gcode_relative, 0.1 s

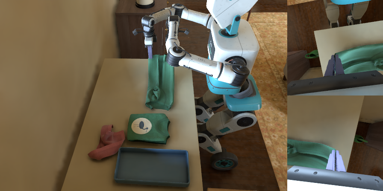R 500 -138 856, -3 -4 -100, 0 -100 4, 4. L 357 -139 857, 0 -4 -100, -1 100 -4, 5. Base. Camera 394 1130 1790, 9 -69 -72, -100 -9 -5

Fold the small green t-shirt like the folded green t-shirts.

T1 G91 G1 X1.1 Y-1.7 Z13.3 A-1.3 B0.0 C0.5 S0.0
T2 G91 G1 X0.6 Y-0.9 Z13.2 A-1.3 B0.3 C0.1 S2.2
